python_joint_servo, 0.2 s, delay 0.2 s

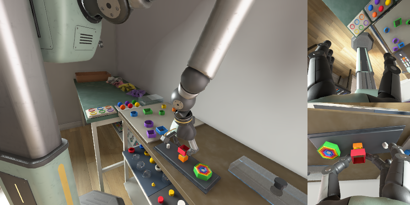R joints 35 109 -129 130 18 -27 17, 94 -489 69, 23 -11 -97, 59 80 5, 29, tips 0 -25 145, 23 78 145, 0 22 146, -23 78 145. L joints 140 31 -112 127 -68 37 -85, 394 115 441, 0 0 -100, 0 -100 0, 126, tips 0 76 145, 23 -74 147, 0 -74 147, -23 -74 147. Torso joints 853. Camera -372 -467 435, 91 21 -36, 24 -97 4
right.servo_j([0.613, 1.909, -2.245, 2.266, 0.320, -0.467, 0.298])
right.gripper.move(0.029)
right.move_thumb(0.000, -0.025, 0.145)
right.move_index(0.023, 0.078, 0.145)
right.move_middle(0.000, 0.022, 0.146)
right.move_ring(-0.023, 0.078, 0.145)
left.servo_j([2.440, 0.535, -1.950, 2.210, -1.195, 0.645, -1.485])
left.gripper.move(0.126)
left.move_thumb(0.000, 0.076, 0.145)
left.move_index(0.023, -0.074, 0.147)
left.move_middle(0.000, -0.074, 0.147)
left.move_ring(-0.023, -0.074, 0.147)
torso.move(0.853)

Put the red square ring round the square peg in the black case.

right.servo_j([0.568, 1.840, -2.261, 2.240, 0.429, -0.499, 0.297])
right.gripper.move(0.014)
right.move_thumb(0.000, -0.017, 0.143)
right.move_index(0.023, 0.077, 0.145)
right.move_middle(0.000, 0.011, 0.142)
right.move_ring(-0.023, 0.077, 0.145)
left.servo_j([2.438, 0.534, -1.950, 2.210, -1.194, 0.644, -1.485])
